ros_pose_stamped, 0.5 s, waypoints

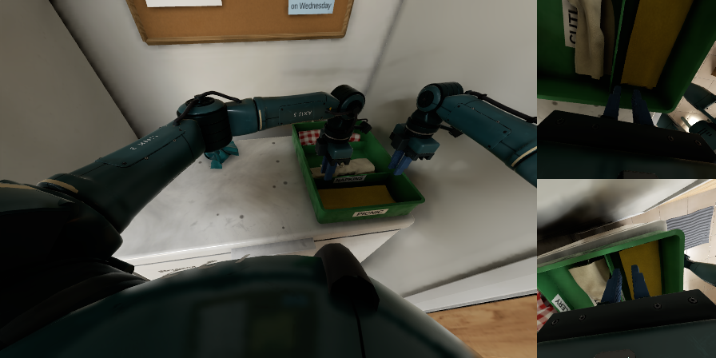R 598 -221 107, -8 -4 -100, -92 -39 9, 19. L 516 -24 104, -8 -4 -100, -91 -41 9, 20. Base. Camera 103 24 510, 62 20 -75, 31 -95 0
right_pose: {position: {x: 0.5975, y: -0.2206, z: 0.1070}, orientation: {x: 0.834, y: -0.550, z: -0.021, w: 0.038}}
right_gripper: {position: 0.0187}
left_pose: {position: {x: 0.5162, y: -0.0239, z: 0.1036}, orientation: {x: 0.838, y: -0.544, z: -0.022, w: 0.040}}
left_gripper: {position: 0.0203}
base: {forward: 0.0000, left: 0.0000, turn_left: 0.000}

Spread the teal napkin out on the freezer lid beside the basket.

right_pose: {position: {x: 0.5692, y: -0.1940, z: 0.1456}, orientation: {x: 0.790, y: -0.613, z: -0.003, w: 0.009}}
right_gripper: {position: 0.0297}
left_pose: {position: {x: 0.4916, y: 0.0056, z: 0.1391}, orientation: {x: 0.795, y: -0.607, z: -0.006, w: 0.014}}
left_gripper: {position: 0.0303}
